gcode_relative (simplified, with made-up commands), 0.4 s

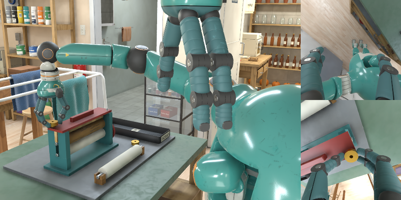R 490 -548 1051, 0 0 -100, 91 42 0, 29, tips 0 -24 146, 12 22 147, -12 22 147. L 316 195 1325, 0 0 -100, 0 -100 0, 126, tips 0 75 145, 12 -74 147, -12 -74 147. Base. Camera 449 521 1416, -26 -93 -27, -96 27 1

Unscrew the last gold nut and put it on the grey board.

T1 G91 G1 X0.0 Y0.0 Z0.0 A0.0 B0.0 C3.5 S10.3
T1 M100 (thumb) 0.0 19.1 -7.8
T1 M100 (index) 0.0 -12.9 -4.6
T1 M100 (middle) 0.0 -13.5 -4.7
